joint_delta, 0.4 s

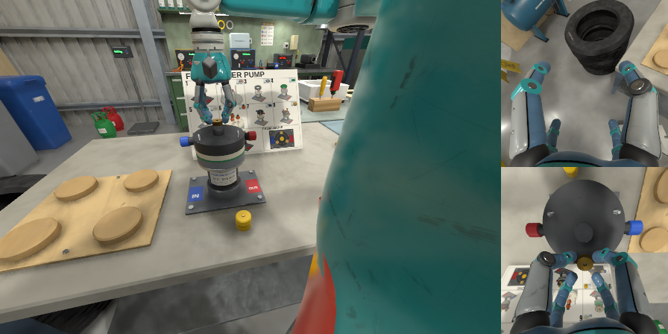R joints 46 75 -44 114 -96 92 -131, 400 -368 195, 0 -1 -100, 100 -5 0, 36, tips 0 -24 123, 24 0 123, 0 25 123, -25 0 123. L joints 79 87 -82 140 -136 68 25, 450 314 284, 71 5 -71, 37 -88 30, 122, tips 0 68 123, 68 0 123, 0 -67 124, -68 0 123. Torso joints 533. Base. Head -58 35. Camera 123 -75 324, 43 -70 -57, -85 -53 0

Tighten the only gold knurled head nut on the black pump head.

R502499483496496486137486t500505500i492500500m500492500r505500500 L500500500500500500500501t500500500i500500500m500501500r501500500 B500500500 E501500
